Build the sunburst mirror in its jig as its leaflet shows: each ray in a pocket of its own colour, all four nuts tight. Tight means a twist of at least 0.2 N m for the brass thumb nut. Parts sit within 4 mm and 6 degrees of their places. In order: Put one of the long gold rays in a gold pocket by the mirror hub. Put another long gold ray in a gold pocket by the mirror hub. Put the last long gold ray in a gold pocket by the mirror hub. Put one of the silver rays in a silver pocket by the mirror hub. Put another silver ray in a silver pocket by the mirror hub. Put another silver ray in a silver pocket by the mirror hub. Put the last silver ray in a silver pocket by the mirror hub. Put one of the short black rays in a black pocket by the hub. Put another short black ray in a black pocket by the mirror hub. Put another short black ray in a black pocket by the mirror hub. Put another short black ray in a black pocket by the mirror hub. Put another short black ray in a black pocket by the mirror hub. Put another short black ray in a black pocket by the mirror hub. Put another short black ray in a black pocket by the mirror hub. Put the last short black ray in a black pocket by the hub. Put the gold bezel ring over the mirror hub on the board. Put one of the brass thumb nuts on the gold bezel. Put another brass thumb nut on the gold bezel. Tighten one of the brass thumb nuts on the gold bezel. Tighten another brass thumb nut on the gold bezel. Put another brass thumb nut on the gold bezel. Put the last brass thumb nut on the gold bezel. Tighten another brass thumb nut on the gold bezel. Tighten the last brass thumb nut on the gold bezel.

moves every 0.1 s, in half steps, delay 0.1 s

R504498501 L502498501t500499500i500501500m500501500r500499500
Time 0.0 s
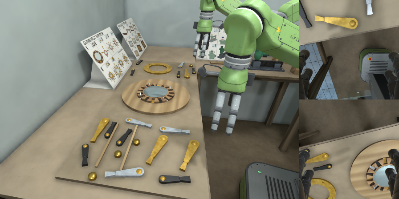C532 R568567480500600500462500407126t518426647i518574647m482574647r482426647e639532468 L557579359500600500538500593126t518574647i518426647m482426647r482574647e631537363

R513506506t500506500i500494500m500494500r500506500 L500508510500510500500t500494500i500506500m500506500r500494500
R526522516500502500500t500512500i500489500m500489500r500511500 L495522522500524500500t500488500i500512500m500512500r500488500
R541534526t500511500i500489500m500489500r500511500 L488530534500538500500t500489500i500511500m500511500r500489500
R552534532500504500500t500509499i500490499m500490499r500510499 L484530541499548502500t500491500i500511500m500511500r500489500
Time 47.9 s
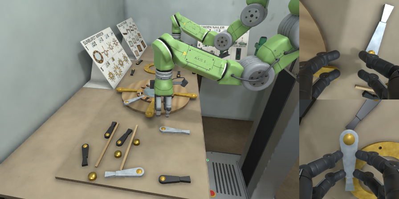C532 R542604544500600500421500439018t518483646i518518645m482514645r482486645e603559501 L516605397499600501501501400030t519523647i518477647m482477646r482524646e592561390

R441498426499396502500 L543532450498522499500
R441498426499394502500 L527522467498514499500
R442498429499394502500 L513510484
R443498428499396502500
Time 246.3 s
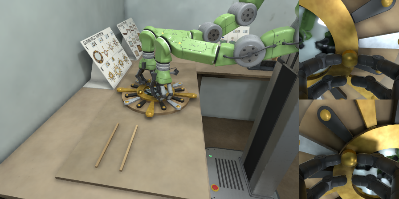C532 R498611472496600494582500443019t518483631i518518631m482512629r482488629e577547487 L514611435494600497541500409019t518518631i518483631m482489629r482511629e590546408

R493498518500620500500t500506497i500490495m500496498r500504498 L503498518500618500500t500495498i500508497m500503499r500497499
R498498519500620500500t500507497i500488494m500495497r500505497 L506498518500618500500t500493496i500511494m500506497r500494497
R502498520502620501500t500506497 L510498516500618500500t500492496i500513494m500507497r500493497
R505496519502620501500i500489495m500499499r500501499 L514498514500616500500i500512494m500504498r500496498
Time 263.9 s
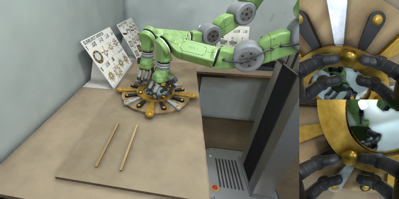C532 R496611478493600503468500405026t518479631i518521630m482519630r482481630e577548487 L515611440496600506421500439026t518521630i518479631m482481630r482519630e590551408

Li500501500
L503498500
hold
Rt501501499 Lt500499500
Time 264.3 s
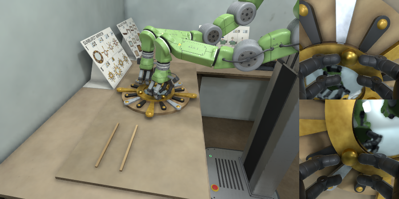C532 R496611477493600501477500403025t518479631i518521631m482520630r482480630e578549488 L515611440495600505427500431025t518521631i518480631m482480630r482520631e590550408

R503500500t501506499m500495500r500504500 Lt500495500i500505500m500505500r500495500
R504500498t500505500 L504500498t500495500
R504500498501498498500t500504500i500500501r500504500 L504500498499498502500t500501500i500501500m500505500r500495500
Rt500498500m500495500r500504500 Li500500499m500505500r500495500
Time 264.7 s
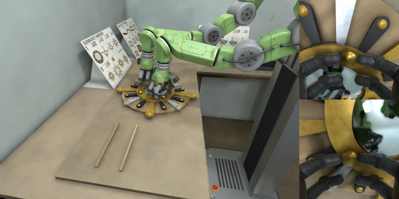C532 R497611477493600501477500403022t519483631i518521631m482516630r482484630e578549488 L515611440495600505427500431021t518518631i518481631m482484630r482516631e590550408

Rr500504501 Lm500505500r500495500
Ri500500499m500495500r500504500 Lm500505500r500495500
Rm500495500r500505500 Lm500505500r500495500
Rm500495500r500505500 L503498500m500505500r500495500
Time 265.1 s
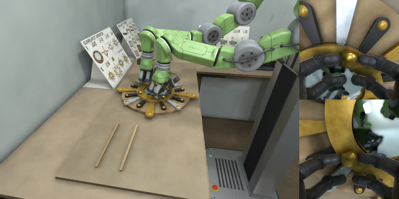C532 R497611477494600502478500402024t519481631i518521631m482511630r482488631e577548487 L515611440495600505428499431023t518520631i518481631m482490631r482511631e590550408

Rm500495500r500505500 Lm500505500r500495500
Rm500496500r500505500 Lt500494498i500505498m500504497r500496497
R503498503499508502500t500505498i500494498m500495497r500505497 L503498500500510500500t500488494i500515492m500512491r500488491
R505498504499522502500t500512495i500484493m500487491r500514491 L504498501500522500500t500483490i500523486m500519484r500481484
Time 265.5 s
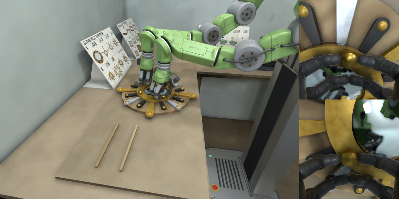C532 R497611477493600502478500403024t519481631i518521630m482506631r482493631e577548487 L515611440495600505428499431020t518518631i518482630m482494630r482506630e590550408

R503498505500530500500t500517490i500477486m500479483r500521483 L505498504500530500500t500483490i500524485m500520484r500479484
R503496505500532500500t500517490i500476486m500478483r500522483 L505496504500532500500t501483490i500525485m500522484r500478484
R505496504500532500500t500517490m500478483r500522483 L506496502500532500500m500521485r500479485
R503496503500532500500t499517490i500476486 L507498503500532500500
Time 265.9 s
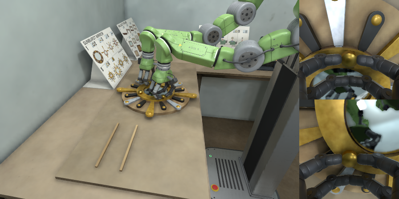C532 R497612478494600503458500409018t519484630i518518629m482505629r482494629e578549487 L516611440496600506415500448019t519517630i518482630m482495628r482505628e590551408

R502496504500530500500 L509498502500532500500t499483490i500526484
R502496504502530501500 L507498501500532500500
R503496505502532501500 L507498501500530500500
R503496505500532500500 L506498502500530500500
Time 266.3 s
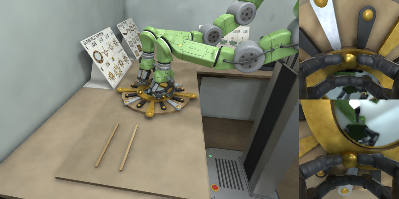C532 R498612478494600505439500420017t518484631i518518630m482505629r482494629e578549487 L517611441498600507405500468018t519517631i518482631m482495629r482505629e590551408

R505496504498534499500 L505500504500532500500
R505496504500534500500 L506498505500532500500
R506496502500534500500 L505498507500532500500
R507496501500532500500 L506498508500532500500
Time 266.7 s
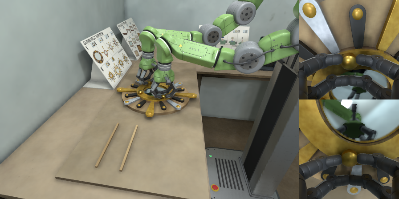C532 R498612480495600506423500436018t517484631i518518630m482505629r482494629e578549487 L518611440499600507401500489017t519516631i518483631m482495629r482505629e591552408

R507498501499532502500 L506498508500532500500
R508498499499534502500 L506498505500532500500
R507498498500526500500t501518487 L506498505500524500500
L505498504502514501500
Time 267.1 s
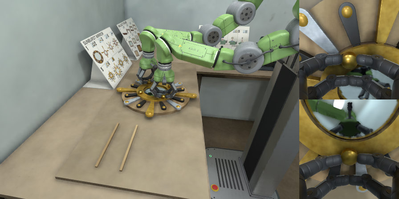C532 R499611480496600507411500454018t517484631i518518630m482505629r482494629e578550488 L519611441501600506401500511017t519516631i518483631m482495629r482505629e590552408

hold
L502498504500502500500
hold
Rt501517488i499477486m500479484r500521484 Lt500483490i501524485m500520486r500480485
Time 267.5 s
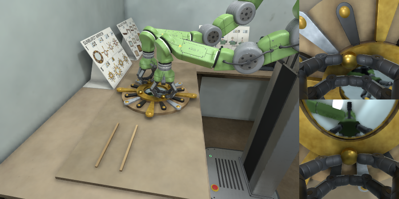C532 R499611481497600507410500456018t517484631i518518630m482505629r482494629e578549488 L519611441501600507401500514017t519517631i518483631m482495629r482505629e590552408

R504498495t501509495i499488495m500489494r500511494 Lt500492495i500513494m500510494r500489494
Rt500499500i500499500m500499500r500501500 L503498505t500501500i500501500m500501500r500499500
R503498497i500501500m500501500r500499500 L502498507500500500500i500499500m500499500r500501500
Rt500498500i500502500m500501500 Lt500501499i500498500m500499499r500501499
Rt500499499i500502499m500502499r500499499 L502498501t500501499i500498500m500499499r500502499
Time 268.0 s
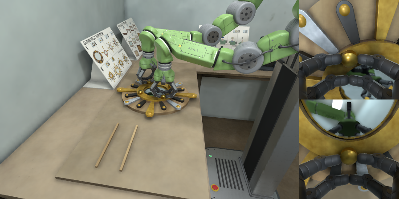C532 R499611481497600507410500457021t517482632i518519631m482506630r482493630e578549488 L519611441501600507401500514021t519519632i518481631m482493630r482507630e590552408

Rt500497499i500503499m500503499r500497499 Lt500503499i500498499m500497499r500503499
Rt500494500i500507500m500512500r500488500 Lt500507501i500493500m500487501r500512501
R503498500t501495499i500505500m500513501r500488501 Lt500504499r500512501
R503498500500498500500t501500499i500501500 Lt500500499i500497499r500509501
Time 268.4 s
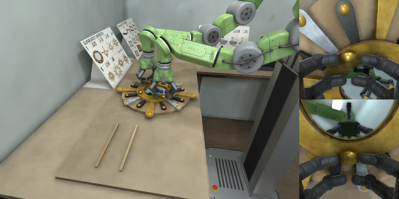C532 R499611480497600507410500457031t517477631i518524630m482514630r482486630e578549487 L519611441501600507401500514031t519524632i518477631m482486629r482514630e590552408

Rt501503499i500498500 Lt500497499i500502500m500496501
Ri500496500r500498500 Li500504500
hold
Rt500501500i500500501r500501500 Lt499498500i500501500
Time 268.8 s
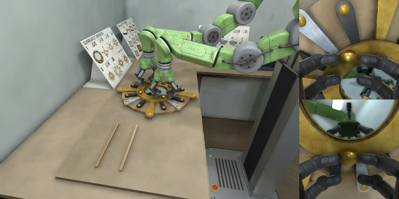C532 R499611480497600507410500456028t519479630i518523630m482521630r482480631e578549487 L519611441501600507401500514028t519522630i518477631m482480630r482520630e590552408

Rt500505500i500495500m500495500r500505500 L503498500502498501500t499495500i500505500m500505500r500496500
L501498498i500505500
Rt500501500i500495500m500495500r500505500 L501500498500498500500t500501500i500505500m500505500r500496500
R503498500500498500500t500498500i500500499m500495500r500505500 Li500500499m500505500r500495501
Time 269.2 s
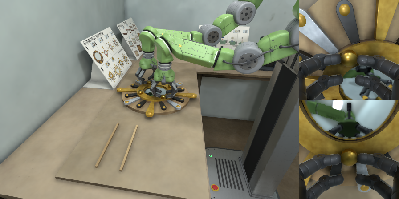C532 R499611480497600507410500456021t519482631i518519631m482517630r482484631e578549487 L519611441501600507401500513022t518519631i518481631m482484631r482517630e590552408

Ri500500499m500495500r500505500 Li500500499m500505500
Rm500495500r500505500 Lm500505500r500495500
Rm500495500r500505500 Lm500505500r500494500
Rm500495500r500505500 Lm500505500r500495500
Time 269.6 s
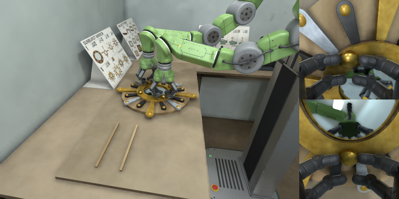C532 R499611480497600507411500455024t519480631i518520631m482511630r482489631e578549487 L519611441501600507401500513024t518521630i518480631m482489631r482512631e590552408

Rm500495500r500505500 Lm500505500r500495500
Rm500495500r500504500 Lt500498500m500501500r500499499
R503498500499510502500t500509496i500490495m500492494r500508494 L503498500499508502500t500491497i500511495m500509494r500491494
R504498501499522502500t500515493i500481490m500484487r500517487 L506498499499522502500t500485493i500520489m500517487r500482487
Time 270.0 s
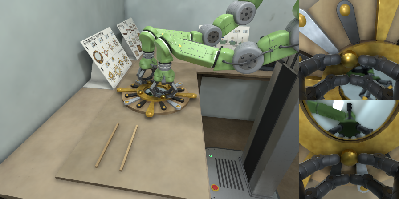C532 R499611480497600507410500456023t519480630i518520630m482506631r482494631e578549487 L519611441501600507401500513023t518519630i518481630m482493631r482508631e590552408

R506498502500530500500t500518490i500476485m500479482r500522481 L506498499500532500500t500483490i500524485m500521483r500478483
R506496502500532500500t500516491i500477486m500480484r500520484 L506498499500534500500
R506496502500532500500t500517490i500475485m500478484r500522484 L507496498500532500500t501482489i500525484m500522483r500477483
R506496502500532500500i500476486 L507496498500532500500m500521484r500478484
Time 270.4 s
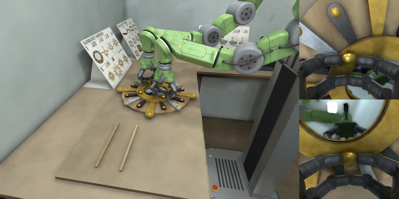C532 R500612480498600507403500476018t519483630i518517629m482505629r482495629e578550487 L520612441502600506406500534019t518517630i518482630m482495629r482505629e590553408

R507496501500534500500 L507498498500534500500t500482489
R507496501500534500500 L505498497500534500500
R506496499500534500500 L507498498500532500500
R506496499499532502500 L508498499500532500500
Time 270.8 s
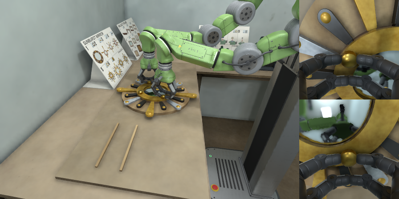C532 R501612481500600507400500499017t519483630i518517629m482505629r482495629e578550487 L520611440504600506416500554018t518517631i518482630m482495629r482505629e590553408

R506496499499532502500 L508498499500534500500
R507496498500534500500 L507498501500534500500
R506496499500528500500 L509498502500526500500
L507498503
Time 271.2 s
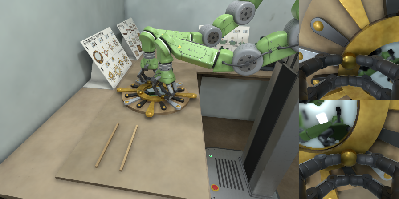C532 R502612480502600507402500521018t519483631i518517630m482505629r482495629e578550487 L521611439505600505430500572017t518516631i518483630m482495629r482505629e590554408

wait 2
Rt500513492i500482490m500484489r500516489 Lt500488492i500518490m500516489r500484489
R502496501t500504498i500494498m500495497r500505497 L508498506t500496498i500506498m500505497r500495497
R502496501500500500500t500499500i500500501m500500501r500500501 Lt500501500i500500501m500500501r500500501
Rt500499500i500501500m500501500r500499500 L506498505499498502500t500501500i500499500m500499500r500501500
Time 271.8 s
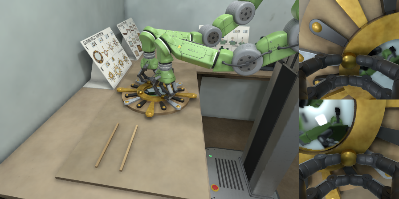C532 R502612480502600507403500524019t519482631i518517630m482506629r482495630e578550487 L521611439505600505432500574018t518517631i518482631m482495629r482506630e590554408

Rt500499499i500502499m500501499r500499499 Lt500502499i500499499m500499499r500501499
R504498501499498502500t500498499i500502499m500502499r500498499 Lt500502499i500498499m500498499r500502499
R502498501499488502500t500495500i500506500m500508500r500492500 L502500504500488500500t500505500i500494499m500492500r500508500
R499498502500474500500t500495500i500507500m500513501r500487501 L499498504500472500500t500505500i500492500m500487501r500513501
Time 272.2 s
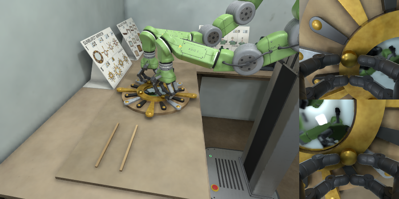C532 R502611481501600507402499522024t519479631i518520630m482508629r482492630e578550488 L521611440505600505431500573024t518520630i518479630m482492629r482508629e590554408

R494500501500454500500t500499500i500505500 L496498505500454500500t500502500i500495500
R493500499500438500500t500502500i500501500 L493498505500440500500t500498500i500500501m500493501
R493498499500432500500i500497500r500497500 L493500505500432500500i500503500
R491496498500436500500t499502500i500496500 L492498504500434500500i500505500
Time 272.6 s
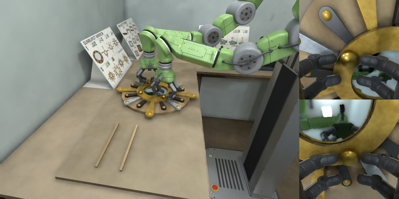C532 R500611481499600507401500486031t519477631i518525631m482520630r482480631e578550488 L520611441503600506410500544031t518522631i518475631m482480630r482520630e590553408

R496498499500458500500 L496498502502458501500
Ri500498500
hold
hold
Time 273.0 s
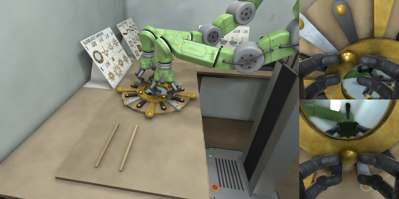C532 R499611480497600506407500462026t518479631i518521630m482521630r482479631e578549488 L519611441501600507402500520026t518521631i518479631m482480630r482521631e590552408

R503500500t500505499i500495500m500495500r500505500 L503500500500500500500t500496500i500505500m500505500r500495500
R503500497500500500500
R503498497500498500500i500498500m500495500r500505500 L503500500498498499500t500496500i500500499m500505500r500495500
Rt500498500i500501500m500495500r500505500 Lt500502500i500499500m500505500r500495500
Rm500495500r500505500 Lm500505500r500495500
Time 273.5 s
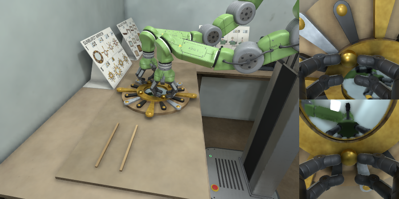C532 R499611480497600506408500462021t518482631i518519631m482516630r482484631e578549487 L519611441502600507402500519022t518518631i518480631m482485631r482515631e590552408

Rm500495500r500505500 Lm500505500r500495500
Rm500495500r500505500 Lm500505500r500495500
Rm500495500r500505500 Lm500505500r500495500
Rm500495500r500505500 Lm500505500r500495500
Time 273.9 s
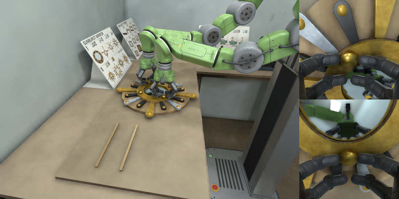C532 R499611480497600506408500462024t518480631i518520631m482510631r482490631e578549487 L519611441502600507402500519025t518520631i518479631m482491631r482509631e590552408

R502500501500504500500t500502500i500499500m500498500r500502500 L502498501502502501500t500497500i500501500m500501500r500499500
R504500501500514500500t500509496i500489495m500492494r500509494 L504498501502514501500t500491496i500511495m500509494r500491494
R506498502500526500500t500515492i500480489m500483487r500517487 L507498498500526500500t500485492i500521489m500517487r500483487
R506498502500532500500t501518489i500475484m500478482r500522482 L507498498500532500500t500482490i500525484m500522483r500478483
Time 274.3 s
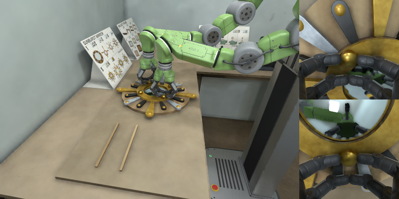C532 R500612480498600507405500468020t518482630i518518630m482506629r482494630e578549487 L520612441502600507403500526020t518517630i518482630m482494629r482506629e590552408

R506496502500532500500t501517490m500479484r500521484 L507496498499534502500i500523485
R507496501500532500500t500518490 L508496499499534502500t501482490i500524485m500522483r500478483
R507496501500534500500 L508498499500532500500t501482489
R506496499500534500500i500476485 L508498499500534500500
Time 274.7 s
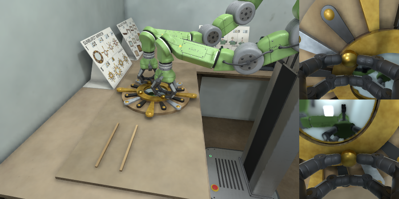C532 R501612480500600507400500491018t518483631i518518630m482505628r482495629e578550487 L520611441503600506412499547019t518517631i518482630m482494629r482506629e591553408

R504496501500532503500 L508498496498534499500
R504496501500532503500 L507498498498534499500
R506496499500534500500 L507498498500534500500
R506496499500534500500 L508498499500534500500
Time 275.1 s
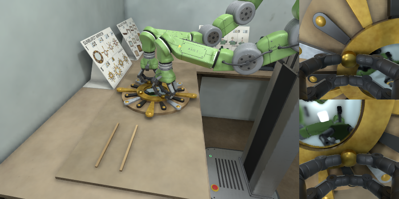C532 R502612480501600507401500514017t517484631i518517630m482505628r482495629e578550487 L521611440505600505425500566018t519516631i518482630m482494629r482506629e590553408

R506496499499532502500 L508498499500532500500
R504496498499522502500 L509498502499520502500
hold
L507498503500502500500
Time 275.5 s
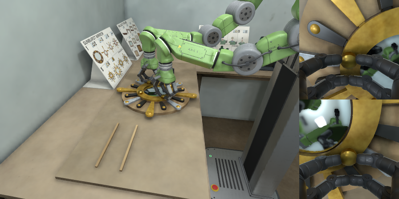C532 R502612480502600506405500530017t517483631i518517630m482505628r482495629e578550488 L521611439505600504438500578017t519516631i518483630m482494629r482506629e590554408

hold
hold
R503498500500500500500 L503498500
hold
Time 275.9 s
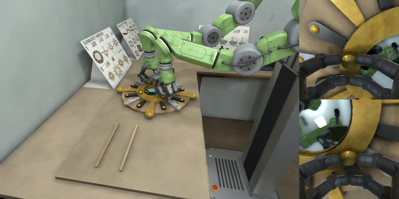C532 R502612480502600506405500530017t517483631i518517630m482505628r482495629e578550488 L521611439505600505438500578017t519516631i518482630m482494629r482506629e590554408

hold
hold
R503498500500500500500 L503498500500500500500
hold
Rm500480484
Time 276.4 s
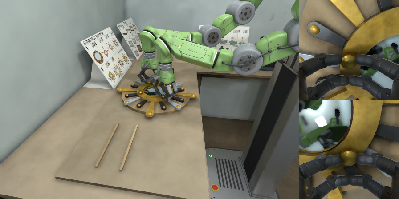C532 R502612481502600506404500529017t517483631i518517630m482505628r482495629e578550488 L521611439506600505438500578017t519516630i518482630m482494629r482506629e590554408

Rt501517488i500476485m500480485r500520484
R503498500500500500500 Lm500521483r500479483
Rm500481485r500519484
hold
Rm500482485
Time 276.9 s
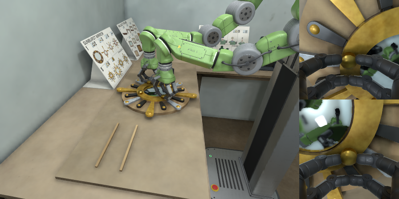C532 R502612481502600506404500528017t518484631i518517630m482505628r482495629e578550488 L521611439506600505438500578017t519516630i518482630m482494629r482506629e590554408

Rr500518485
Rt500510494i500486493m500491492r500509492 L504498501t500490495i500515493m500511492r500489492
R503496497500506500500t500501500i500498500m500503500r500497500 L506498502t500499500i500502500m500499500r500501500
R501496496t500499500i500501500m500505501r500495501 L507498503499500502500t500501500i500499500m500497500r500503500
R501498496502504501500t500498500i500501500m500506501r500494501 L507500503499498502500t500502499m500496500r500504500
Rt500498499i500502499 L506500502t500502499i500499499m500496500r500504500
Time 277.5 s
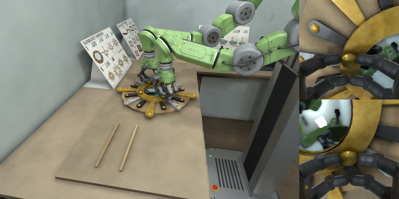C532 R502611480502600506405500530021t518482632i518519631m482509628r482491629e578550488 L522611440505600505438500578021t519518631i518481631m482492629r482508629e590554408

Rt500498499i500502499m500503500r500497500 L504498501500500500500t500502499i500498499
Rt500493500i500508500m500511501r500490501 Lt500507501i500492500m500489501r500511501
Rt500489500i500512500m500517501r500483501 Lt500512500i500487500m500482501r500517501
R502490501t500487502i500516508m500520503r500480502 L502492501t499514503i500484508m500479502r500521502
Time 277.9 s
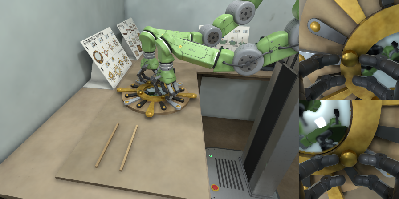C532 R502612480502600507405500530031t518476631i518524630m482517629r482483630e578550487 L522611440505600505437500578032t519524631i518476631m482484630r482516630e591554408

R502476501500502500500t500485508i500517515m500519509r500480509 L502478501t499512508i500483515m500480509r500520509
R509462505t501486515i500516514m500514514r500483515 L502462494500498500500t500514515i500484514m500483514r500518514
R520452514t501493511i500508508 L505450478499490502500t500508510i500492507
R535442526498500499500t500499505i500501503m500505507 L508442458499478502500i500499503m500496506r500504506
